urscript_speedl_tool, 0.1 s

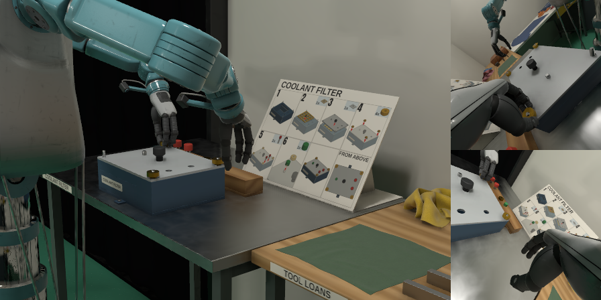R 22 363 1369, 0 100 0, 47 0 89, 49, tips 16 15 124, 23 79 125, 6 79 125. L -172 404 1740, -1 100 -1, -55 1 83, 20, tips 19 -30 124, 24 -64 125, 6 -66 125. Base. Camera 511, 0 24 97, 100 0 0

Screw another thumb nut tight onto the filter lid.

speedl(in_tool([0.000, 0.000, 0.000, 0.00, 0.00, 0.00]), a=5) # right
rq_move(126) # right
set_thumb([0.000, 0.000, 0.000]) # right
set_index([0.000, 0.000, 0.000]) # right
set_middle([0.000, 0.000, 0.000]) # right
speedl(in_tool([0.006, -0.005, -0.001, -0.03, 0.08, 0.49]), a=5) # left
rq_move(242) # left
set_thumb([-0.010, -0.011, -0.005]) # left
set_index([0.000, 0.000, 0.000]) # left
set_middle([0.000, 0.000, 0.000]) # left
set_base([0.000, 0.000, 0.00])
